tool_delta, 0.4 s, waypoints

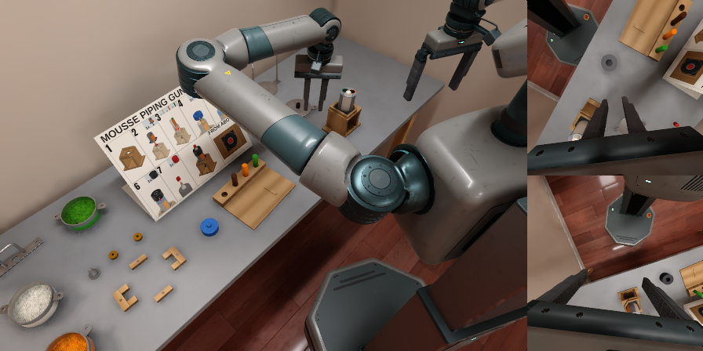R 434 591 737, 0 100 0, -96 0 -29, 128. L 133 704 814, -1 100 1, -100 -1 8, 33. Base. Camera 888, -2 79 61, 100 3 0

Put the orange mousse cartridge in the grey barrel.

R500500500500500500500 L587611535500501514504 B500500500
